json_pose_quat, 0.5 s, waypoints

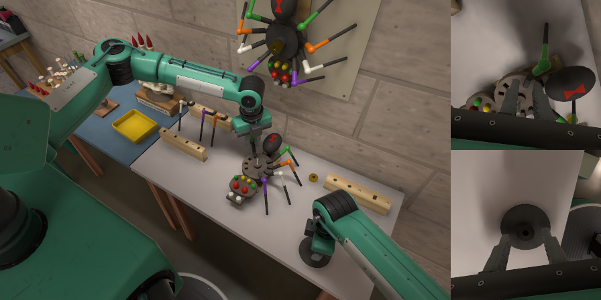R 441 -319 43, 0 0 -100, -97 -25 0, 48. L 617 -12 112, -1 -2 -100, 80 -60 0, 21. Base. Camera 103 -323 801, 50 41 -76, 56 -82 -8
{"right": {"position": [0.441, -0.319, 0.043], "rotation": [0.001, -0.790, 0.613, 0.001], "gripper": 0.048}, "left": {"position": [0.617, -0.012, 0.112], "rotation": [0.006, 0.894, 0.447, -0.008], "gripper": 0.021}, "base": [0.000, 0.000, 0.000]}

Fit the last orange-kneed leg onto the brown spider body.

{"right": {"position": [0.441, -0.318, 0.044], "rotation": [0.000, -0.790, 0.612, -0.002]}, "left": {"position": [0.594, 0.027, 0.119], "rotation": [0.014, 0.698, 0.716, -0.006], "gripper": 0.030}}
